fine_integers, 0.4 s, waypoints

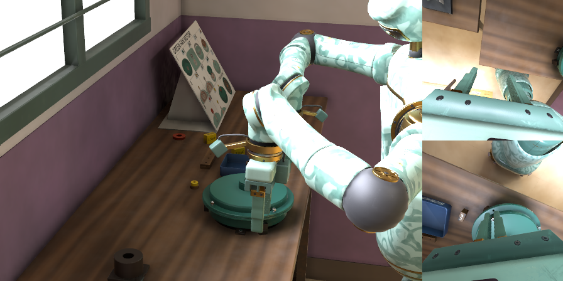R 386 -109 100, 1 1 -100, -57 82 0, 8. L 383 328 191, 1 1 -100, -4 -100 -2, 66. Base. Camera 240 1477 801, 19 -91 -37, -98 -21 1
38554,-10920,10012,-9279,29920,73,783,38346,32778,19081,-31260,602,-212,6581,0,0,0

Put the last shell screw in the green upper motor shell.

38527,-10828,7968,-9278,29920,72,0,38372,32797,19074,-31256,601,-211,6581,-1,-5,0
